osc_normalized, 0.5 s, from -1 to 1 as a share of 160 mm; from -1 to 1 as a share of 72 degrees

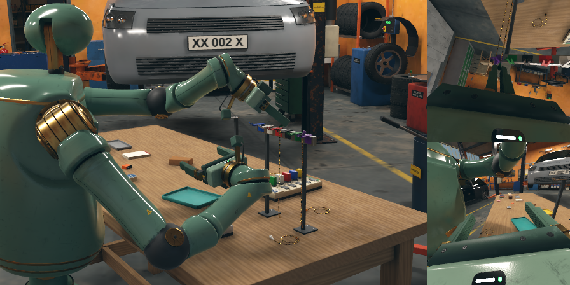R 415 -70 227, -29 95 10, 95 27 17, 110. L 622 -128 321, 73 -22 -65, 28 96 -1, 7. Base. Camera -12 -1381 595, 32 92 -23, 94 -33 -2

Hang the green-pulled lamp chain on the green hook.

[0.000, 0.000, 0.000, 0.000, 0.000, 0.000, -1.00, 0.050, 0.023, -0.017, 0.002, -0.003, 0.000, 1.00, 0.000, 0.000, 0.000]
